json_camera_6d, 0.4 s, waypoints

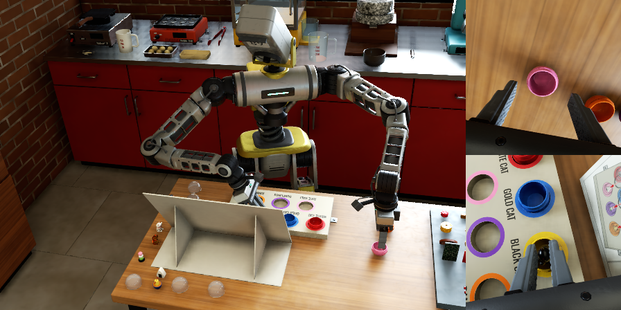R 100 190 1776, 57 75 33, -25 55 -80, 17. L 458 251 1616, 7 83 55, 17 -55 82, 68. Base. Camera 2034, -7 -83 -55
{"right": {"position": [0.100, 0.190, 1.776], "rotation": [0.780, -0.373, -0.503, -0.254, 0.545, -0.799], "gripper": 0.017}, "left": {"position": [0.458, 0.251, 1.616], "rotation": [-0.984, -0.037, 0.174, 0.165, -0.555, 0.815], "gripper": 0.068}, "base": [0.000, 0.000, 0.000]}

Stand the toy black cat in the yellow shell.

{"right": {"position": [0.100, 0.191, 1.777], "rotation": [0.781, -0.372, -0.502, -0.254, 0.545, -0.799], "gripper": 0.030}, "left": {"position": [0.458, 0.251, 1.616], "rotation": [-0.984, -0.037, 0.174, 0.165, -0.555, 0.815], "gripper": 0.068}, "base": [0.000, 0.000, -0.001]}
